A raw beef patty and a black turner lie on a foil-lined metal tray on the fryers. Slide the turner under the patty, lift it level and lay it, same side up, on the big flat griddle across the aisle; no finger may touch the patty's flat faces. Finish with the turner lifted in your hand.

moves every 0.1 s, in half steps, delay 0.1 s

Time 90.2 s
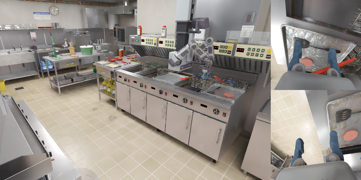C522 R694643705500600500572500570072e645550695 L727661761500600500571500570072e718546768

hold
B501495500
B502483500
B504467500
B505454500
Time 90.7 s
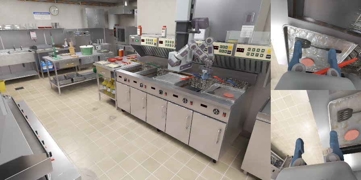C522 R691643702500600500572500570072e644550693 L724661758500600500571500570072e716546765

B506448500
B506450500
B505458500
B503472500
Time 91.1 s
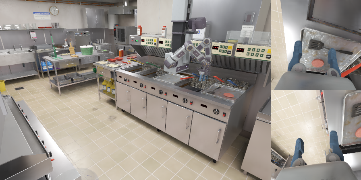C522 R677643685500600500572500570072e630550677 L710662741500600500571500570072e703546749

B501488500
hold
hold
hold
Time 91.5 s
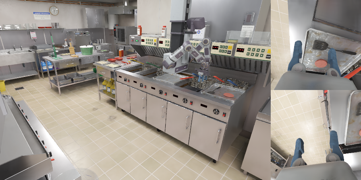C522 R674643681500600500572500570072e625550671 L707661737500600500571500570072e698546743

hold
hold
hold
R500508500e500508500 L500508500e500508500
R500522500e500522500 L500522500e500522500
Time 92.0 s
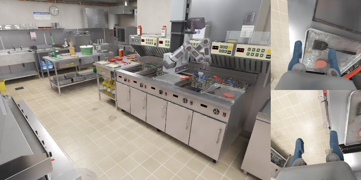C522 R674643681500600500572500570072e626550671 L707662737500600500571500570072e698546744

R500540500e500540500 L500540500e501540498
R500556500e503552499 L500556500e505556496
R500566500e506560499 L500566500e510564492
R500564500e506560499 L500564500e508562496
